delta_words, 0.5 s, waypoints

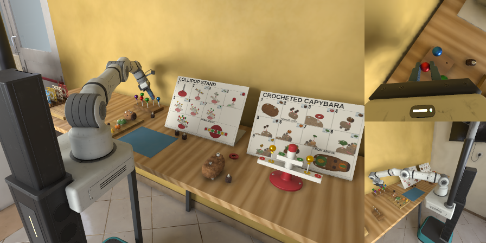R -199 550 1555, 45 89 3, 8 -1 -100, 24. Base. Camera 631, 0 43 91, 100 1 0

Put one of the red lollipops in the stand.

R up 70 near 10 tipaway 0 close 24 B500500500
